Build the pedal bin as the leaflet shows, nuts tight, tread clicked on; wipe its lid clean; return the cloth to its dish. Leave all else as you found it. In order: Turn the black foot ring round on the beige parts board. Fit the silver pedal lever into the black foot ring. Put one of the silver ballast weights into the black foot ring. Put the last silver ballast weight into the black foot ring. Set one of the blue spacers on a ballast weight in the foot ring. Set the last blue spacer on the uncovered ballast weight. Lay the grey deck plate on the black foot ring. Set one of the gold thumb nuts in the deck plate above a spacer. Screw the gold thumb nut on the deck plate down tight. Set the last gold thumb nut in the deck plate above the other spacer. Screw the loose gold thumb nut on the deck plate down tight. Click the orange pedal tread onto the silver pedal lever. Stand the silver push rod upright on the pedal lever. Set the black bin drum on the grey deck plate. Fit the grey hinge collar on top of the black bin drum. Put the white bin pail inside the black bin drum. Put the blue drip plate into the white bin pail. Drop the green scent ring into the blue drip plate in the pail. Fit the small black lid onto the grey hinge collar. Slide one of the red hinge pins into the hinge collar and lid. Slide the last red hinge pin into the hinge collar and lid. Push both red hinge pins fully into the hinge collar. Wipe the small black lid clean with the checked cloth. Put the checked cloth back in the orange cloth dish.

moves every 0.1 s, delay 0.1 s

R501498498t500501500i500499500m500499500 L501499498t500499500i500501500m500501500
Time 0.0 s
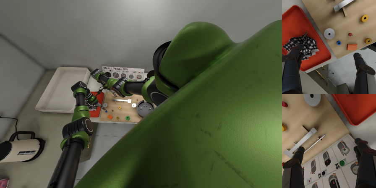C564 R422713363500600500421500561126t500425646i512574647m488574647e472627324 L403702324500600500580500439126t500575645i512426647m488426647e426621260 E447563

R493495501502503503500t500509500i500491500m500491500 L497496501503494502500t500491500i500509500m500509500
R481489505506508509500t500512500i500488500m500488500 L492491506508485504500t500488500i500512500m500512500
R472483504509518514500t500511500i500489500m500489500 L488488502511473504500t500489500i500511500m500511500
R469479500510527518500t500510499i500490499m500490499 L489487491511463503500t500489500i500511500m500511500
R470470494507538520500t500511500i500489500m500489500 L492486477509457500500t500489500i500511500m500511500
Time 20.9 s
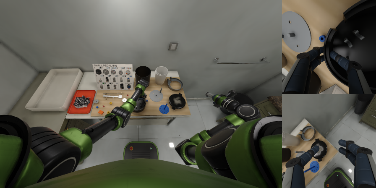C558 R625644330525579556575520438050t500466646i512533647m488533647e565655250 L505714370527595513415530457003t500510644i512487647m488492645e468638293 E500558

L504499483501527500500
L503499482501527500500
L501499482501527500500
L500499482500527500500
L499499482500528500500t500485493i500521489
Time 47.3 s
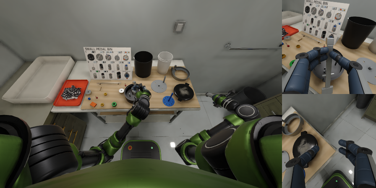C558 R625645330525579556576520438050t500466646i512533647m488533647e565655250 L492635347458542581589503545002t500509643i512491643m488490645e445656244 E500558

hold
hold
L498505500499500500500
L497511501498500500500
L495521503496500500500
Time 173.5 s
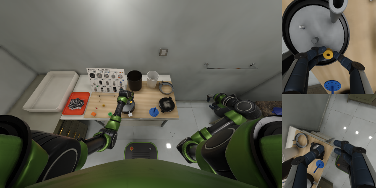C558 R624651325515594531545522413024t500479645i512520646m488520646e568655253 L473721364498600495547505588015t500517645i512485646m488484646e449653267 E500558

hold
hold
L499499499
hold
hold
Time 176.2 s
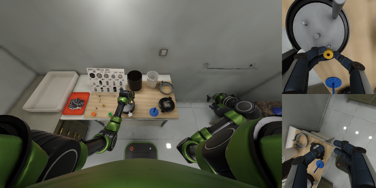C558 R625651325515594531545522413024t500479645i512520646m488520646e568654252 L474718362497600496548505588016t500517645i512485646m488484646e449653264 E500558

L494505502
L495506501
L497506500
L497506500
L498506500
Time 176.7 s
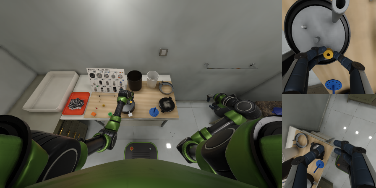C558 R625651325515594531545522413024t500479645i512520646m488520646e568654252 L473721363497600495548506587016t500517645i512485646m488484646e449653266 E500558

L498507500
L499507499
hold
hold
L499499499
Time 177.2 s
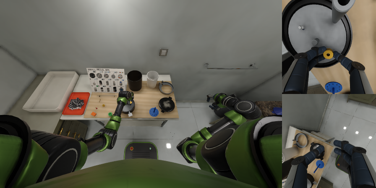C558 R625651325515594531545522413024t500479645i512520646m488520646e568654252 L472723363497600495548506587015t500517645i512485646m488484646e449653266 E500558

hold
hold
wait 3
L500499499501503500500
L500499499501508500500t500481492i500516494m500517493
L500498499501517500500t500480491i500517493m500518492
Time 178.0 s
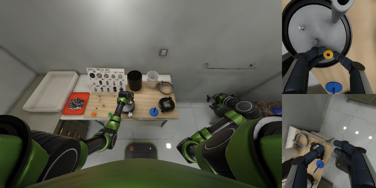C558 R625651325515594531545522413024t500479645i512520646m488520646e568654252 L472723363497600495549505587016t500517645i512485646m488484646e449653266 E500558

L500499499500528500500t500479491
L500499499500543500500m500518492
L500499498500556500500
L500499498500564499500
L500499498500569499500
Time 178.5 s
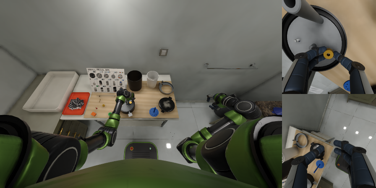C558 R624651325515594531545522413024t500479645i512520646m488520646e568654252 L472723363494600497584506554015t500517645i512485646m488485646e449652269 E500558

L500499498500570499500
L500499498500571499500
L499499498499571499500
L499499498499571499500
L499499498499571500500
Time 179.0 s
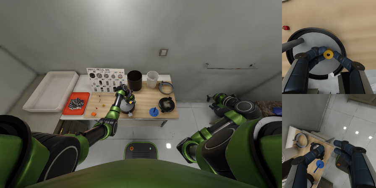C558 R624651325515594531545522413024t500479645i512520646m488520646e568654252 L472723362494600503593506463015t500517645i512485646m488485646e449647282 E500558

L499499498499570500500
L498498498499565500500
L498498498499557500500
L498498498499539500500
L499498498499522501500
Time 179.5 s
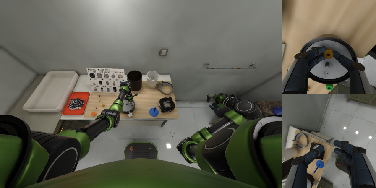C558 R624651324515594531545522413024t500479645i512520646m488520646e568654252 L472723362499600506532506405015t500517645i512485646m488485646e453641293 E500558

hold
hold
hold
hold
L499498498501497500500t500484494i500513495m500514494
L499497498501493499500t500495498i500504498m500505498
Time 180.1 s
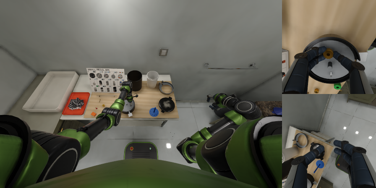C558 R625651324515594531545522413024t500479645i512520646m488520646e568654252 L472723362499600505519505402015t500517645i512485646m488485646e455640295 E500558

L499497498501483499500t500501500i500499500m500499500
L499497499500472499500t500502500i500498500m500498500
L499498499500455500500t500503500i500497500m500498500
L500498500500441500500t500504500i500496500m500497500
L500499499500431500500t500506500i500494500m500495500
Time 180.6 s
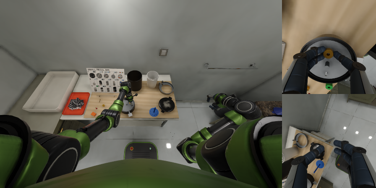C558 R624651324515594531545522413024t500479645i512520646m488520646e568654252 L472723362498600505544506410021t500520645i512482646m488482646e453641292 E500558

L500499499500427499500t500506500i500495500
L500499499500425499500t500503500
L500499500500424498500
L500499499501424498500t500499500m500499500
L500499499501424499500
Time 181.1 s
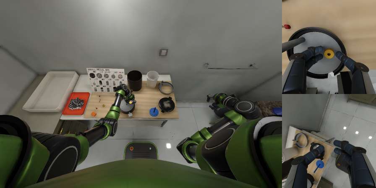C558 R625651324515594531545522413024t500479645i512520646m488520646e568654252 L472723362494600501599507485032t500526645i512476646m488477646e449648280 E500558

L500499499501425499500
L500499500501426499500
L500499501502432499500
L500500501502441499500
L500500501502460499500
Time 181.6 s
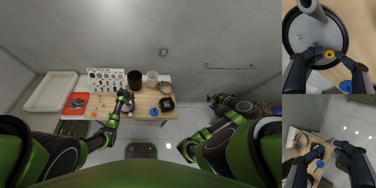C558 R625651325515594531545522413024t500479645i512520646m488520646e568655252 L472723362496600495566507575031t500525645i512477646m488477646e449653267 E500558

L501499500502477499500
L500499500
hold
hold
hold
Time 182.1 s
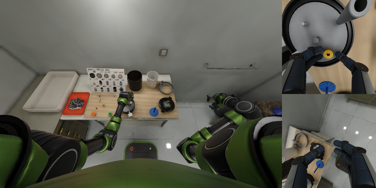C558 R624651325515594531545522413024t500479645i512520646m488520646e568654252 L472723363498600496535504593031t500525645i512476646m488477646e449653265 E500558

L500500500499503500500t500496500i500503500m500503500
L500500500499508500500i500504500m500504500
L500500500499517500500t500495500
L500500499499528500500t500496500i500504500m500504500
L500500499499544500500t500496500i500504500m500504500
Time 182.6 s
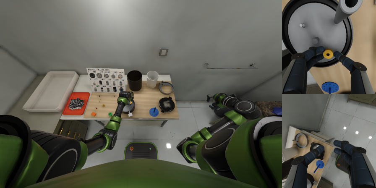C558 R624651325515594531545522413024t500479645i512520646m488520646e568654252 L472723363497600495545505589024t500521645i512480646m488480646e449653266 E500558

L500499499500559499500t500496500m500504500
L501499498500569499500t500501500i500504500m500499500
L500499498500574498500i500504500
L500499498500576498500i500504500
L500499499500576498500t500493498i500502499m500504499
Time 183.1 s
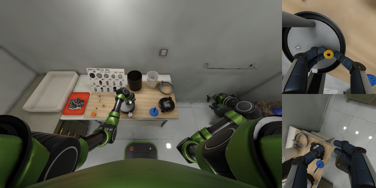C558 R625651325515594531545522413024t500479645i512520646m488520646e568654252 L472723362494600498595507529021t500521646i512484647m488481646e449651273 E500558

L500499499500576498500t500484494i500508497m500511497
L500499498500576498500t500476490i500514494m500517494
L499498498499576499500t500476489i500516493m500517494
L499498498499575499500
L498498498499569499500t500478490
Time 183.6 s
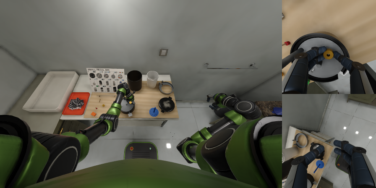C558 R624651324515594531545522413024t500479645i512520646m488520646e568654252 L472724362496600504574506433016t500517645i512485646m488483646e450645287 E500558

L498498498499559499500
L498498499499540500500
Lt500481491i500514494m500515494
L499498499500510500500t500485494i500510496m500512496
hold
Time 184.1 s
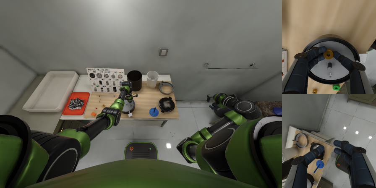C558 R624651324515594531545522413024t500479645i512520646m488520646e568654252 L472724362499600505521505402016t500518645i512485646m488483646e454639295 E500558

L499498499500501500500
hold
hold
L499497499500497500500t500488496i500508497m500509497
L499495500501493500500t500496499i500503499m500503499
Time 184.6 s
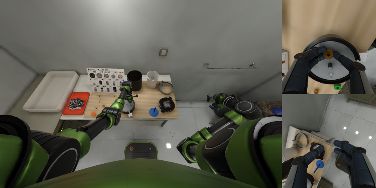C558 R624651324515594531545522413024t500479645i512520646m488520646e568654252 L472723362499600505519505402017t500518645i512485646m488483646e454639296 E500558

L499495500501483500500t500501500i500499500m500499500
L500496500501472500500t500502500i500498500m500498500
L500497500500455500500t500503499i500496500m500497500
L500499499500441500500t500503499i500495500m500496500
L500500499500431500500m500496500
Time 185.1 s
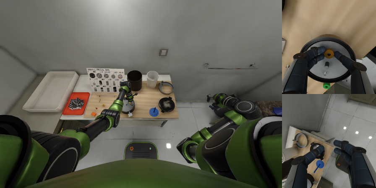C558 R624651324515594531545522413024t500479645i512520646m488520646e568654252 L472722363497600505551506414023t500522645i512482646m488481646e453641293 E500558

L500499499500427500500t500502500
L500499499500425499500i500498500
L500499499500424499500i500498500m500499500
L500499499501424499500i500498500m500499500
L500499499501424499500i500498500
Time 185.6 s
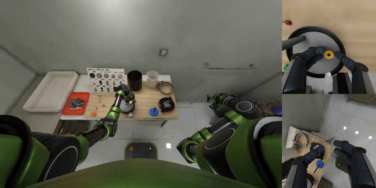C558 R625651324515594531545522413024t500479645i512520646m488520646e568654252 L472723363493600500600507495029t500524645i512478646m488477646e449648281 E500558

L500499500501425499500
L500499500502426499500
L500499501502432499500t500501500
L500499501502441499500
L500499501502460499500
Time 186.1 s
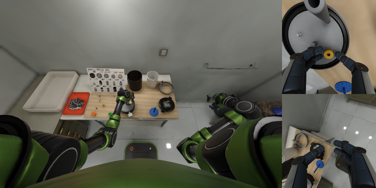C558 R625651325515594531545522413024t500479645i512520646m488520646e568654252 L472723363496600495559507580030t500524645i512477646m488477646e449652268 E500558

L500500500502477499500
hold
hold
L500499499
hold
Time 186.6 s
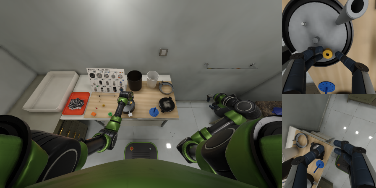C558 R625651325515594531545522413024t500479645i512520646m488520646e568654252 L472723363498600496535505594031t500525645i512477646m488477646e449653265 E500558

hold
L500500498499503500500t500497500i500503500m500504500
L500501498499508500500i500504500m500505500
L501501498499517500500t500497500
L500500498499528500500t500497500i500504500m500505500
L500500498499544500500t500497500i500504500m500505500
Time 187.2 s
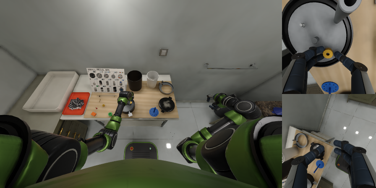C558 R624651325515594531545522413024t500479645i512520646m488520646e568654252 L472723363497600495545506589024t500522645i512480646m488481646e449653266 E500558

L500500498500559500500t500497500i500504500m500500501
L500500499500569499500t500497501i500504500m500499500
L500499499500574498500t500498500i500502500m500503499
L501499499500576498500t500489496i500509497m500511496
L501498499500576498500t500481491i500514494m500517494
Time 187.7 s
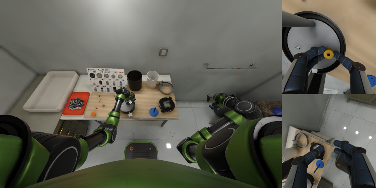C558 R625651325515594531545522413024t500479645i512520646m488520646e568654252 L472723362493600497595507529019t500520646i512483647m488483647e449651273 E500558

L500498499500576498500t500479490i500516493m500517493
L500498499499576498500t500479490i500516493m500518493
L499497499499576498500i500516494
L499497499499575499500
L499497499499569499500
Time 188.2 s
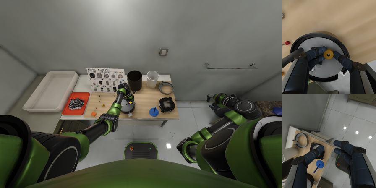C558 R625651324515594531545522413024t500479645i512520646m488520646e568655252 L472724362495600504574506434015t500517644i512485646m488485646e450645288 E500558

L499497499499559499500
L500497499499541500500
L500497499499523500500
hold
hold
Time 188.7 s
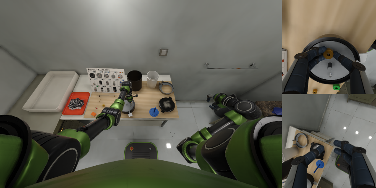C558 R625651324515594531545522413024t500479645i512520646m488520646e568654252 L472724362499600504521505402015t500517644i512485646m488485646e454639295 E500558

hold
hold
L501496499501497501500t500485493i500512495m500513495
L501495500502493501500t500495499i500504499m500505499
L501495500502483501500t500501500i500499500m500499500
L501495500501472501500t500502500i500498500m500498500
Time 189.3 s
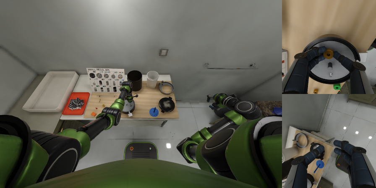C558 R625651324515594531545522413024t500479645i512520646m488520646e568654252 L472723361499600505521505402016t500518644i512485646m488485646e455639295 E500558

L501497501501455500500t500503499i500497499m500497499
L500498500501441500500t500503500i500496500m500497500
L500500500501431500500t500505500i500494500m500494499
L500500500501426499500t500505501i500495501m500495500
L500499500501425499500t500502501i500496501
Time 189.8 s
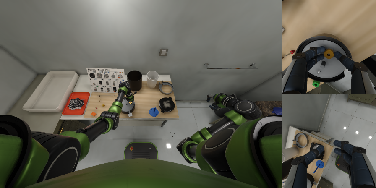C558 R624651324515594531545522413024t500479645i512520646m488520646e568655252 L473723363495600505572507431025t500523645i512480646m488480647e451644289 E500558

L499499499501424499500
L500499499501424498500
L500499499501424498500
L500499500501424498500
L500499500502425499500
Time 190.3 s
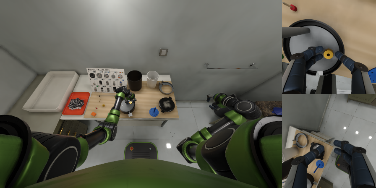C558 R625651324515594531545522413024t500479645i512520646m488520646e568654252 L473723363493600499597507525031t500525645i512477647m488476646e449650275 E500558

L500499500502432499500
L500499501502441499500
L500499501502460499500
hold
hold
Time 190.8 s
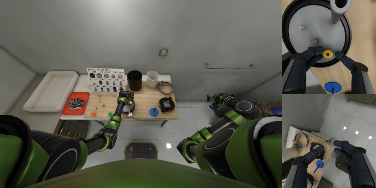C558 R624651325515594531545522413024t500479645i512520646m488520646e568654252 L472723363497600495543506590031t500525645i512477647m488476646e449653266 E500558

L500499499501497500500
hold
hold
hold
L499501499500503499500t500496500i500505500m500504500
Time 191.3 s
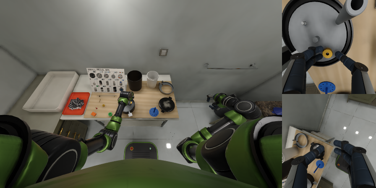C558 R625651325515594531545522413024t500479645i512520646m488520646e568654252 L473723363497600496536505593031t500525645i512477647m488476646e450653265 E500558

L499501498499507499500t500495500
L499501498499517499500t500495500i500506500m500504500
L500501498499528499500t500495500i500502500m500504500
L500500498499544500500t500495500i500500499m500504500
L500500498500558500500t500495500m500504500
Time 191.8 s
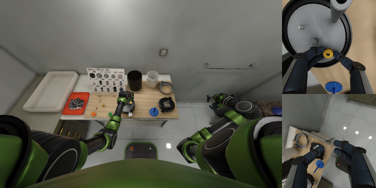C558 R625651325515594531545522413024t500479645i512520646m488520646e568654252 L473723363497600495553506585021t500519646i512481647m488481646e449653266 E500558

L500500498500569499500t500496499i500504499m500502500
L500500498500574498500t500488495i500511497m500508497
L500500498500576498500t500479490i500517494m500514494
L500499498500576498500t500477489i500517494m500517493
L499499498500576498500t500478489i500517493
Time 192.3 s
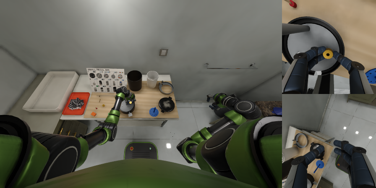C558 R624651325515594531545522413024t500479645i512520646m488520646e568654252 L473724362494600499599506509016t500516645i512484646m488483646e448650275 E500558

L499499498500576499500i500517494
L498499499499576499500
L498498499499575499500
L498498499499569499500
L498498499499559500500
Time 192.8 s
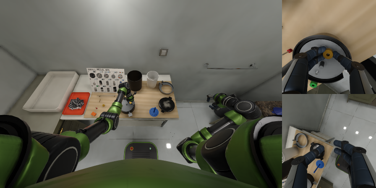C558 R624651325515594531545522413024t500479645i512520646m488520646e568655253 L473724362497600505560506420015t500516645i512484646m488484646e451643290 E500558

L499498500499541500500
L499498500
hold
hold
hold
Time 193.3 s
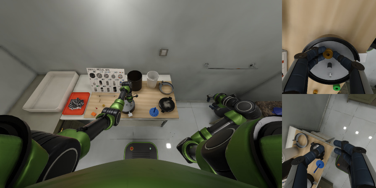C558 R625651324515594531545522413024t500479645i512520646m488520646e568654252 L472724362500600505520504402015t500516645i512484646m488484646e454640295 E500558

hold
L500497501501497502500t500484493i500513496m500513496
L500497501501493502500t500494498i500504499m500504499
L501497501501483502500t500501500i500499500m500499500
L501497501501472501500t500502500i500498500m500498500
L501498502501455501500t500502500i500497500m500497500
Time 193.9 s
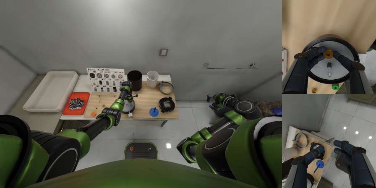C558 R625651324515594531545522413024t500479645i512520646m488520646e568654252 L473723362499600505526505403017t500518645i512484646m488483646e454640295 E500558

L500498501501441501500t500503500i500495500m500496500
L500499500501431500500t500505500i500494500m500495500
L500499500501427499500t500505500m500497500
L500499499501425499500m500498500
L499499499501424499500t500501500
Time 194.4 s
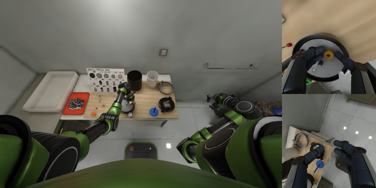C558 R624651324515594531545522413024t500479645i512520646m488520646e568654252 L473723363494600504584507447029t500524645i512478646m488477646e450645287 E500558

L499499499501424499500
L500499499501424499500
L500499500502425499500
L500499500502426499500
L500499500503432499500
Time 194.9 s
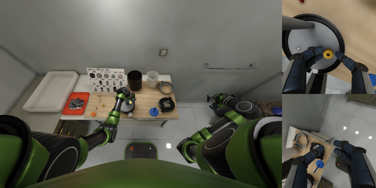C558 R625651325515594531545522413024t500479645i512520646m488520646e568654252 L472723363493600497589508544031t500525646i512477646m488477647e449651272 E500558

L500499501503441498500
L501499501503460499500
L500500501502478499500
L500500500
hold
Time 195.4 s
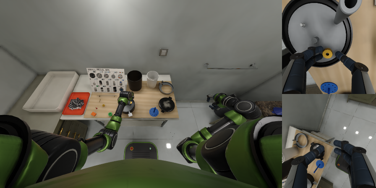C558 R624651325515594531545522413024t500479645i512520646m488520646e568654252 L472723364497600496538505592031t500525646i512477646m488477647e450653266 E500558

L500500499500499500500
hold
hold
L499499499
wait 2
L499499498
L498499498
hold
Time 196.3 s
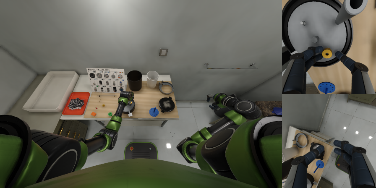C558 R625651325515594531545522413024t500479645i512520646m488520646e568654252 L473723363497600496536505593031t500525646i512477646m488477647e450653266 E500558

hold
hold
L499500499500503499500t500496500i500504500m500504500
L499500498500507499500t500495500m500505500
L499500498500517499500t500495500i500504500
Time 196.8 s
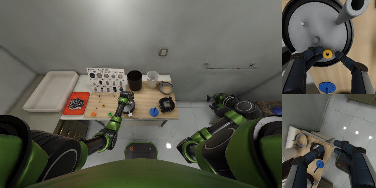C558 R624651325515594531545522413024t500479645i512520646m488520646e568654252 L472723363497600496537505593028t500523646i512478646m488478647e450653266 E500558

L500500498499528499500t500495500i500504500m500505500
L500500498499544500500t500495500i500504500m500505500
L500500499500558500500t500495500i500504500m500500501
L500500498500569499500t500500499i500504500m500499500
L500500498500574498500t500498499i500499500m500501499
